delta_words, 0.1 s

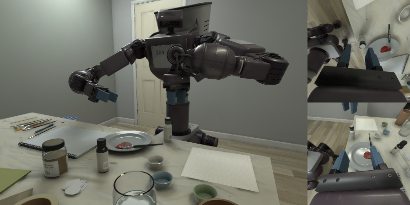R -188 137 772, 88 32 -36, -31 -20 -93, 58. L 88 141 710, 1 100 -1, -82 0 -57, 40. Camera 318, 0 20 98, 100 1 0

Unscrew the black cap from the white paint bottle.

R right 3 down 25 near 4 tipaway 4 cw 3 tipright 11 L left 19 down 19 away 6 cw 14
